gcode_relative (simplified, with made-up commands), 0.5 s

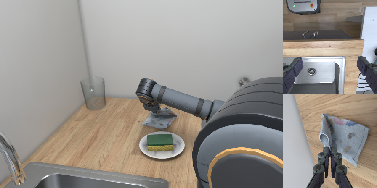R 618 -436 71, 0 -71 -71, 18 70 -70, 2. L 402 338 236, 0 0 -100, 0 100 0, 106. Camera 440 455 546, 24 -88 -40, -97 -24 -6

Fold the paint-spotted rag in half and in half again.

T1 G91 G1 X6.6 Y26.3 Z-32.4 A-6.9 B2.1 C0.1 S0.0
T2 G91 G1 X-0.3 Y0.6 Z-0.1
